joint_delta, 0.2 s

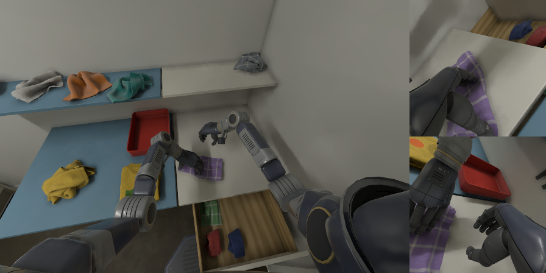R joints 27 36 -43 68 51 -66 -46, 570 -115 872, 2 3 -100, 58 82 4, 38, tips 15 20 124, 21 73 125, 4 73 125, -13 74 121, -27 76 109. L joints -16 37 7 39 33 -85 -107, 477 -3 774, 0 -1 -100, 37 93 -1, 96, tips 11 8 124, 21 -105 124, 4 -106 125, -12 -107 122, -28 -104 102. Torso joints 665. Base. Head -10 52. Camera 113 -19 1519, 60 -10 -79, -17 -98 0

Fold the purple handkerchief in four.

R483511501482509503499510t500495500i500505500m500505500r500505500l500505500 L500494499507500503492499t500500500i500500500m500501500r500500500l500500500 B500500500
